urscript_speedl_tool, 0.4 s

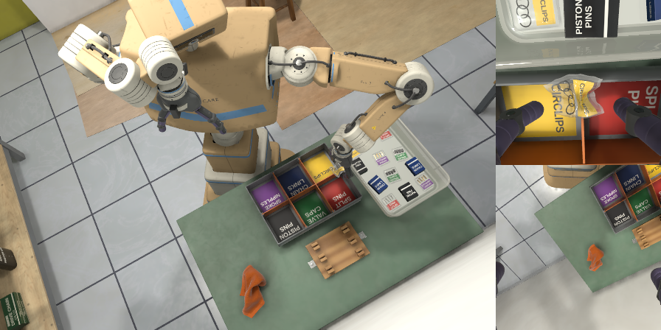R -243 822 432, -1 100 -9, 99 0 -10, 126, tips 0 -74 146, 0 74 147. L 147 1356 523, 0 100 0, 47 0 -88, 62, tips 0 40 146, 0 -39 147. Base. Camera 1440, -12 92 37, 99 13 0

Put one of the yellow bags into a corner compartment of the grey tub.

speedl(in_tool([0.000, 0.000, 0.000, 0.00, 0.00, 0.00]), a=5) # right
rq_move(0) # right
set_thumb([0.000, 0.000, 0.000]) # right
set_index([0.000, 0.000, 0.000]) # right
speedl(in_tool([0.000, 0.001, 0.034, 0.01, 0.00, 0.01]), a=5) # left
rq_move(129) # left
set_thumb([0.000, 0.000, 0.000]) # left
set_index([0.000, 0.000, 0.000]) # left
set_base([0.000, 0.000, 0.000])
